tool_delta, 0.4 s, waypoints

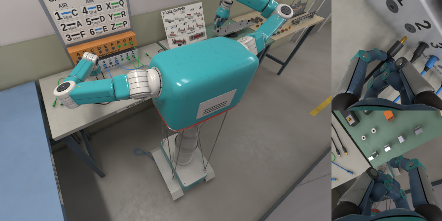R 347 479 1102, -15 98 14, 71 20 -67, 0, tips 0 18 96, 15 0 123, 0 -16 67, -15 0 123. L -470 700 868, -28 84 46, -45 -54 71, 0, tips 0 -18 96, 8 0 121, 0 16 68, -8 0 121. Base. Camera 1597, 1 78 62, 100 -1 0

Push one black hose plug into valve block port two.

R500500500t500506489i500500500m500500508r500500500 L500505506504500499500t500494489i487500491m500500508r512500493 B500500500
